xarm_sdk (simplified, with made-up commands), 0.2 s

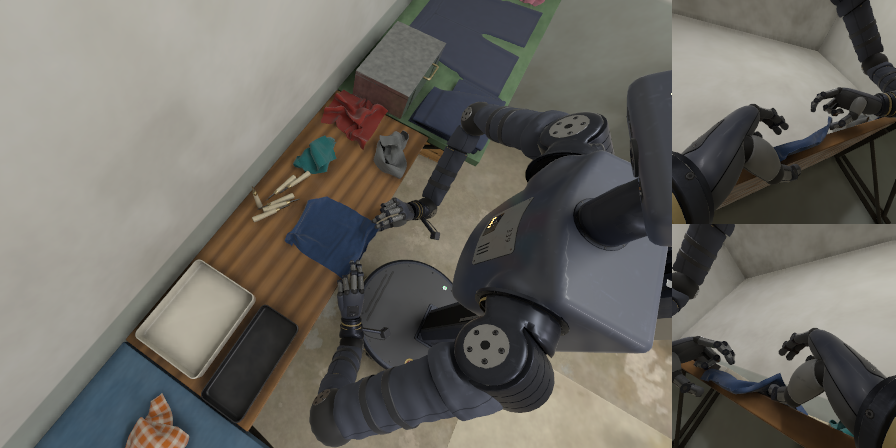R 332 -33 43, 57 81 -17, 9 14 98, 50, tips 15 15 124, 24 80 125, 6 80 125, -10 40 66, -21 39 59. L 327 108 -5, 56 -81 -17, -10 14 -98, 59, tips 15 -10 124, 24 -84 125, 7 -84 125, -10 -40 66, -22 -39 59. Base. Camera 311 347 876, 14 -35 -92, -85 -52 7
right.set_servo_cartesian([331.5, -33.0, 43.2, 99.9, 0.4, 144.9])
right.set_gripper_position(441)
right.move_thumb(15.1, 15.4, 124.0)
right.move_index(23.9, 80.0, 124.9)
right.move_middle(6.0, 80.4, 125.0)
right.move_ring(-9.8, 40.3, 65.8)
right.move_little(-20.9, 38.7, 59.3)
left.set_servo_cartesian([326.7, 107.7, -4.5, -100.1, -0.2, -145.3])
left.set_gripper_position(526)
left.move_thumb(14.9, -9.5, 124.1)
left.move_index(24.0, -83.9, 125.1)
left.move_middle(6.7, -83.8, 125.2)
left.move_ring(-9.7, -40.1, 65.9)
left.move_little(-21.6, -38.9, 59.3)
base.move(0.0, 0.0, 0.0)

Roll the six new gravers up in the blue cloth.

right.set_servo_cartesian([333.6, -32.7, 43.0, 100.3, 0.0, 144.9])
right.set_gripper_position(443)
right.move_thumb(15.1, 15.4, 125.0)
right.move_index(23.9, 80.2, 124.9)
right.move_middle(7.0, 80.4, 125.0)
right.move_ring(-9.8, 40.4, 66.8)
right.move_little(-20.6, 38.6, 59.3)
left.set_servo_cartesian([336.1, 105.9, -3.6, -100.1, -0.2, -145.3])
left.set_gripper_position(524)
left.move_thumb(14.9, -9.4, 124.1)
left.move_index(23.9, -83.7, 125.1)
left.move_middle(6.7, -84.0, 125.2)
left.move_ring(-9.8, -40.1, 65.4)
left.move_little(-21.3, -38.6, 59.4)
